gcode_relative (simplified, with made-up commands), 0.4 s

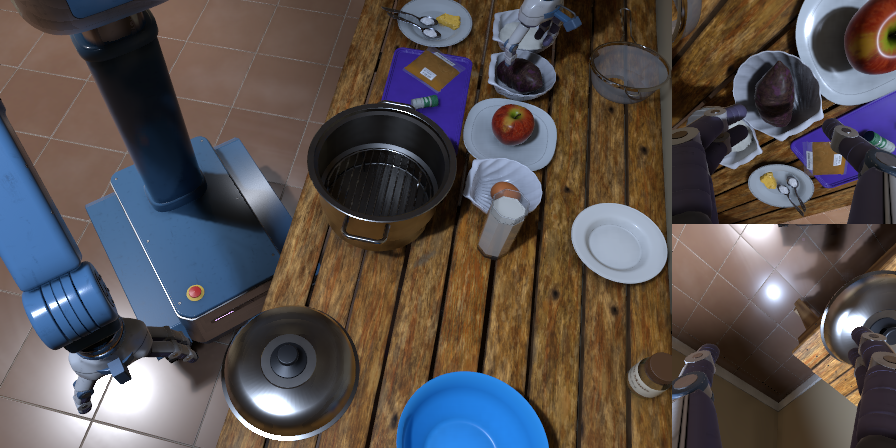R 658 -225 182, 0 0 -100, 0 100 0, 126, tips 0 -75 146, 12 74 147, -12 74 147. L 408 692 128, -6 9 -99, 10 -99 -9, 75, tips 0 47 146, 12 -44 147, -12 -44 147. Camera 1016 -123 982, -45 27 -85, 52 86 -1

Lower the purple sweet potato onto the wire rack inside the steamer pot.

T2 G91 G1 X-6.8 Y9.6 Z-12.6 A0.0 B0.0 C0.0 S76.6
